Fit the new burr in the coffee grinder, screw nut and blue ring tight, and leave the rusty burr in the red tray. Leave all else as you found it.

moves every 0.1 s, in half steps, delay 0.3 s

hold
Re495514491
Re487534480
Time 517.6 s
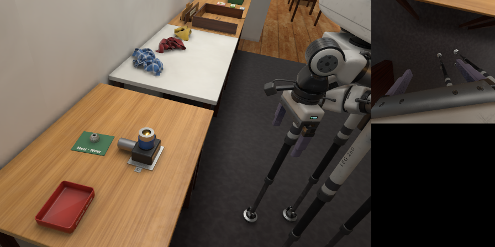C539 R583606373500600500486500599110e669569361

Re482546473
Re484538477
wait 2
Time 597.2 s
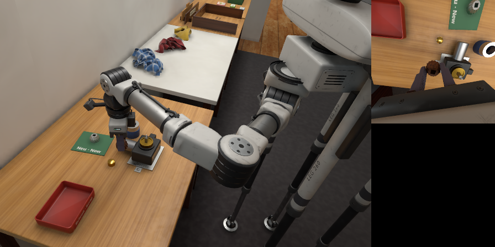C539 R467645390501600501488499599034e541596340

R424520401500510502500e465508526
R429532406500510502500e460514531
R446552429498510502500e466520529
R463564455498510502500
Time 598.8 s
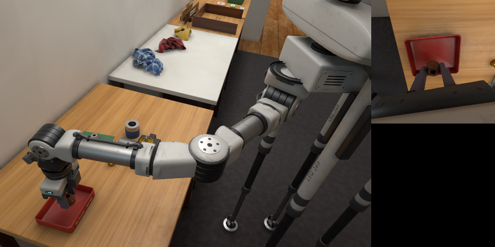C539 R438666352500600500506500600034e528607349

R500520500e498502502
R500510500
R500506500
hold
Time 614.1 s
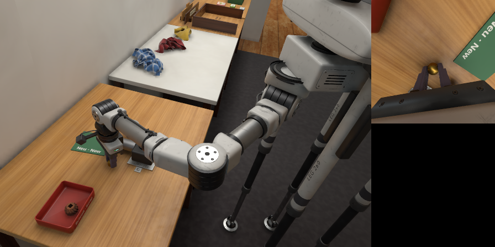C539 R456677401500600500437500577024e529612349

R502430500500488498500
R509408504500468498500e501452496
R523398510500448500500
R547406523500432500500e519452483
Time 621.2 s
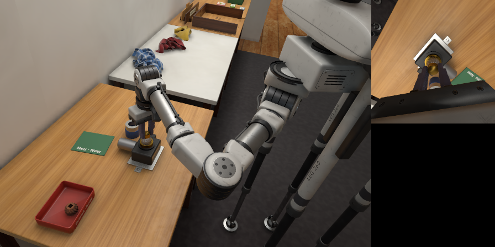C539 R485652415500600500424500434024e536613343

R500500498500468500500
R500500500500438500500e503486496
R500500500500410500500
R500500500500396500500
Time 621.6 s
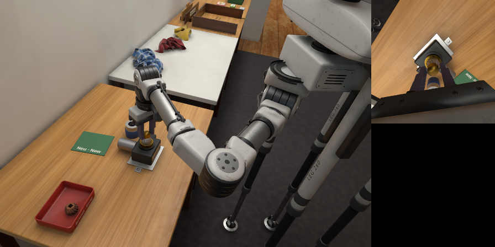C539 R485652414500600500431500428034e537609342

R500500500500394500500e498498502
R500500500500394500500
R500500500500394500500e500496500
R500500500502394500500
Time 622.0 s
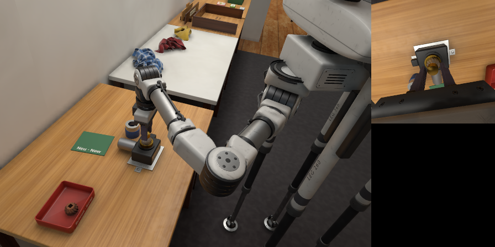C539 R485652414500600500498500400034e537607342

R500502500502394500500e502496498
R500502500500394500500
R500498500500394498500
R500498500500394500500e500500500
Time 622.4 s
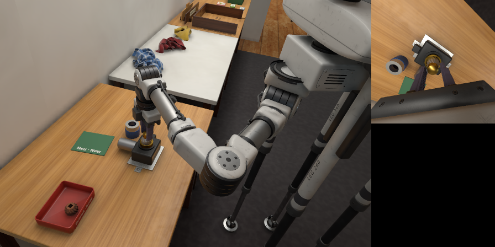C539 R485652414500600500562500421034e537607342

R500500500500394500500e500496500
R500502500500394500500
R500502500502394500500e502496498
R500500500502394500500
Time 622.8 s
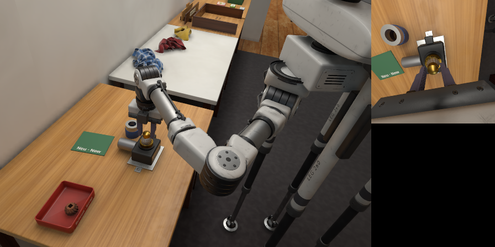C539 R485652414500600500599500488034e537607342

R500498500500394498500
R500500500500394498500e498498502
R500500500500394500500
R500500500500394500500e503494496
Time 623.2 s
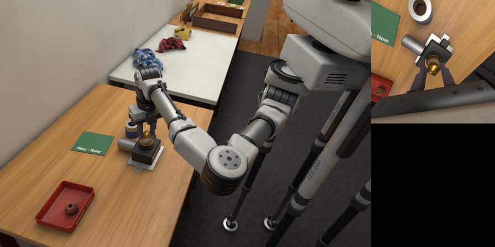C539 R485652414500600500573500569034e537606342

R500500500502394500500
R500500500502394500500e502496498
R500500500500394500500
R500500500500394498500e498494502
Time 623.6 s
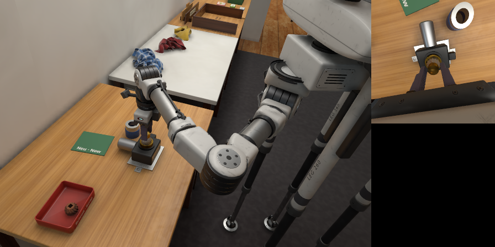C539 R485652414500600500513500599034e537605342

R500500502502394500500
R500500500500394500500
R500500500500394500500e500492500
R500500500502394500500
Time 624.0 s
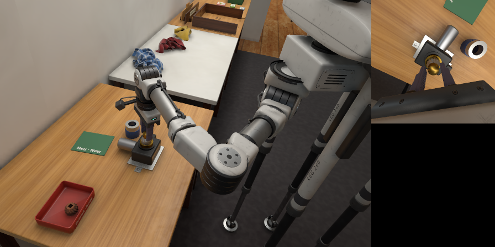C539 R485652414500600500440500580034e537605342

R500500500502396500500
R500500500500410498500e500498498
R500500500500428498466
R500500500500456500500
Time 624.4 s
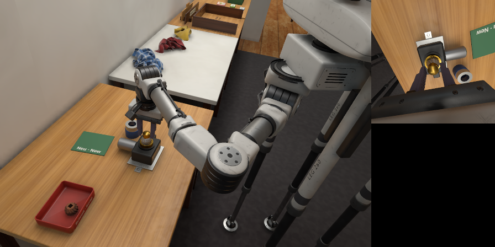C539 R485652415499600500401499514034e538604342

R500500500500486500500
R500500500500524500500
R500500500500558500500
R500500500500588502500e502498498
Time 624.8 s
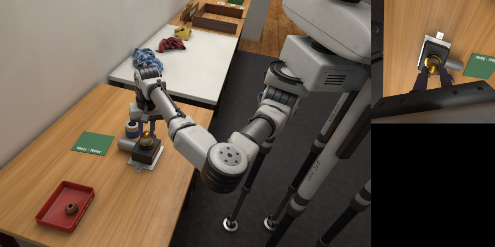C539 R485652415500600500404500470025e537604342

R500500500500604502500
R500500500500610500500
R500500500498612500500e500502498
R500500500500612502500
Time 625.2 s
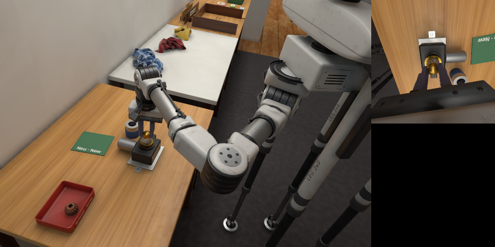C539 R485652415500600500404500527025e538604342

R500500500500612502500e502500498
R500500500498612502500
R500500500500612502500
R500500500500612500500e500506500
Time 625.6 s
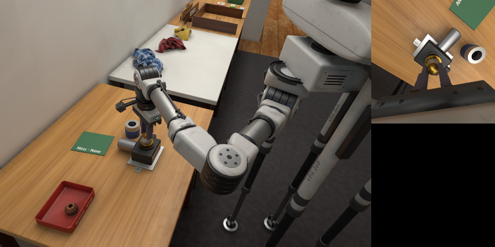C539 R485652415500600500446500584025e537605342

R500500498498612500500
R500500498498612500500e498498502
R500500498498614500500
R500500498498614502500e500498500
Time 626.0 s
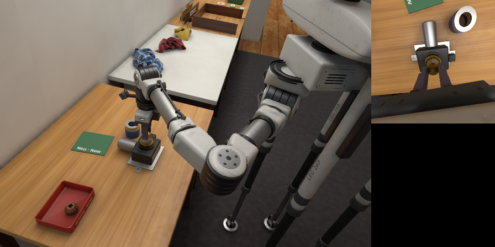C539 R485652415500600500534500594025e537606342

R500500498498612502500
R500500498498612502500e500498500
R500500498500612502500
R500500498500612502500e502498498
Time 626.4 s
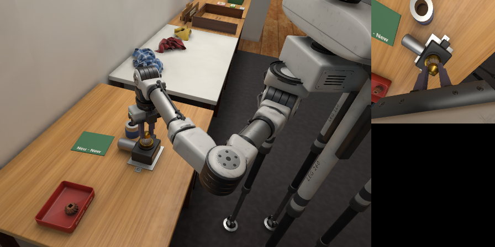C539 R485652415500600500588500547025e537606342

R500500498500612502500
R500500498500612502500
R500500498499612504500e505500497
R498500498499612504500
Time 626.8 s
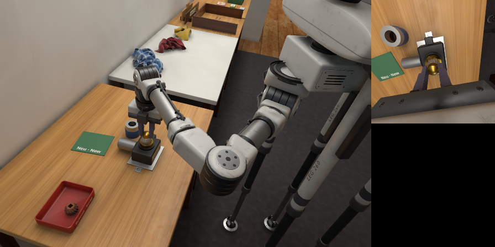C539 R485652415501600501595499467025e537606342

R498500498500612502500
R498500498500612502500e502504498
R500500498500612502500
R500500498500612502500e502500498
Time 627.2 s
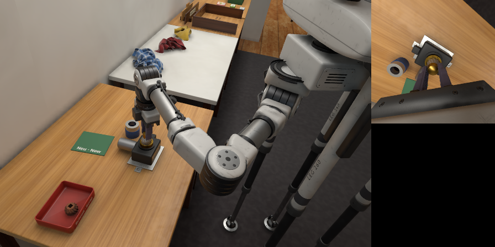C539 R485652415500600500531500405025e537607342

R500500498500610500510
R498500500500594500500
R500500500500572502500e500496500
R500500500500542502500
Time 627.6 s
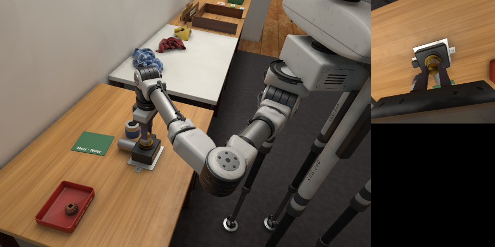C539 R485652415500600500451500413025e537607342

hold
hold
hold
hold
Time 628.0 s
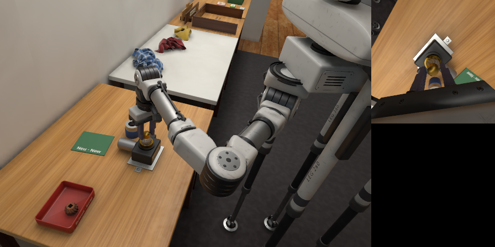C539 R485652414499600500425500434035e537607342

hold
R500500500500484498500
R500500500500464498500
R500500500500436500500
R500500500500410500500e500496500
R500500500500396500500
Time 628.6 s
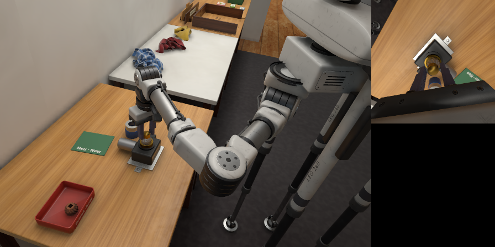C539 R485652415500600500428500431035e537607342

R500500500500394500500
R500500500500394500500e500498500
R500500500500394500500
R500500500500394500500e500496500
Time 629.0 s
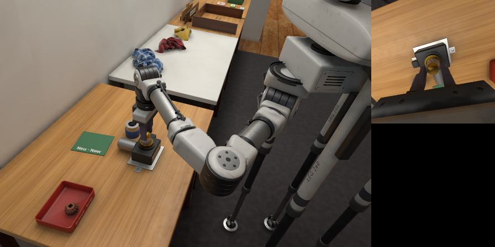C539 R485652414500600500479500402035e537607342

R500500500500394500500
R500500500500394500500e503496496
R500500500502394500500
R500500500502394500500e502498498
